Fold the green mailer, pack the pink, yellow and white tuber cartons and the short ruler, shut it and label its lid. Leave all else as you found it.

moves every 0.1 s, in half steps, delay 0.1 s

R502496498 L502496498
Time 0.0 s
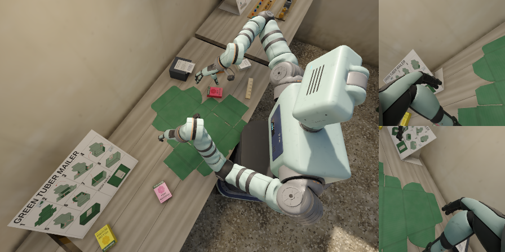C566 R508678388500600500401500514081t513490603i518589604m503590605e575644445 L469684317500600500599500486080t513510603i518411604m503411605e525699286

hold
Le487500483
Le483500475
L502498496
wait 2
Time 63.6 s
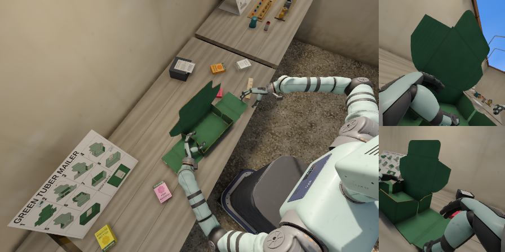C566 R565714381452578460418476553062t513502604i517577605m504577605e674672370 L497714328573509568567510426056t513495604i518426606m504426605e516715218

R519510553470552507500e517522481
R515522553470552509500 Lm499502500
R511538558472552509500
R500562550482536505500
R486582535492518502500
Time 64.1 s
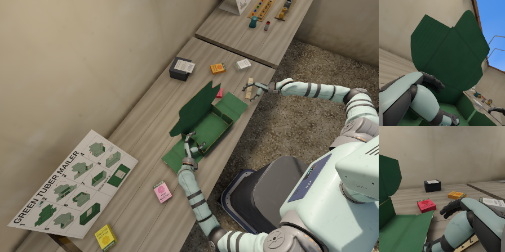C566 R568721397429563469454491588062t513502604i517577605m504577605e678682363 L497714328573509568567510426056t512495604i518426606m503426606e516715218

R483562517
R492524502
Lm499502499
hold
hold
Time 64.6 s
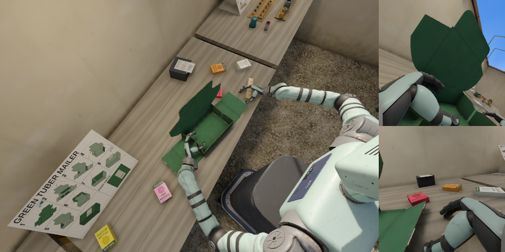C566 R566731400427562471458493590063t513502604i517577605m504577605e673691361 L497714328573509568567510426056t512495604i518426606m503427605e516715218

Rm499499501
hold
Lm500500501
R498498496
hold
Lt495500499
Rm499499500
R492500490498502500500
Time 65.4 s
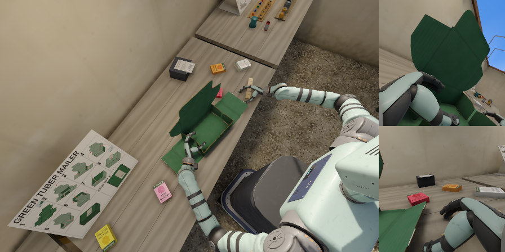C566 R566731400427562471458492590062t513502604i517577605m503577606e673691360 L497714328573509568567510426056t512495604i518426606m504426605e516715218

R477500471498504504500 Lm499501500
R464500460496500506500 Lt495502500
R462498466488492503500m500498500
R467496474484480501500
R475496483488472499500e475422571
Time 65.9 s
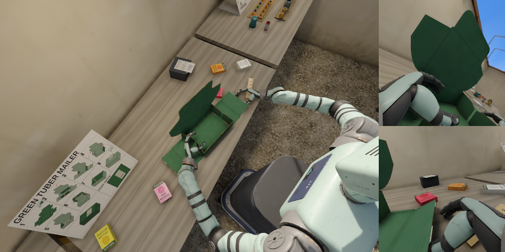C566 R560731394426559468457495590063t513502604i517577605m504577605e669697358 L497714328573509568567510426056t513495604i518426606m504426605e516715218

R484496497492470498500m499499500e472448547
R484492497496472500500t500501501
R485482489509480514500
R491472488521494527500m500501500
R495466486532500534500
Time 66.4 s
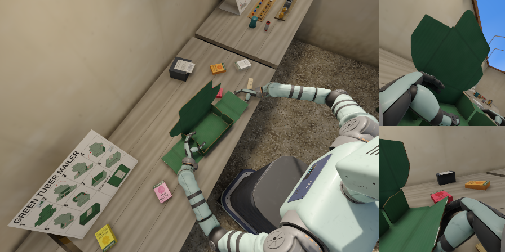C566 R555729391434555449437496577061t513502605i517577605m503575605e664691365 L497714328573509568567510426056t512495605i518426606m504426605e516715218

R493464484536500536500 Lm499501499
R487466483534494534500m500501500
R483468481530488533500i501499500
R481468479528484533500
R479468479528480531500
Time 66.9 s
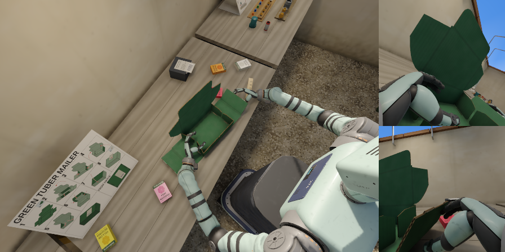C566 R552720387420545460441454567061t513503605i517577605m503576605e659711347 L497714328573509568567510426056t512495605i518426606m504427605e516715218

R471472475531472528500 Lm498500501
R465478472535464526500i501500500
R461480472537462524500
R458480470537462522500i501500500 Lt496501499
R452484458538462506500
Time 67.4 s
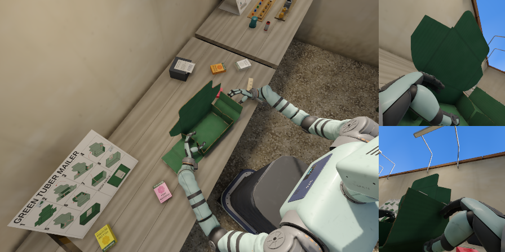C566 R543713381422537450444423531061t513503605i518576605m503576605e640715346 L497714328573509568567510426056t512495605i518426606m503426605e516715218

R445490447539466486500
R449490448535476472500
R460488458527482471500 Lm499500500
R475490471525478487500
R485492483530470505500i499500500
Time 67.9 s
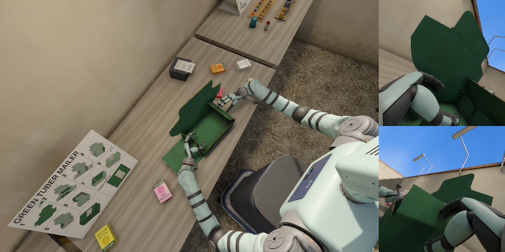C566 R531711368443561445433427489061t513503605i518576605m503577605e629708356 L497714328573509568567510426056t513495604i518426606m503426605e516715218

R487494487531466511500
R487494487529468513500 Lm500501500
R492496490520478509500m501500501
Lt495501500
hold
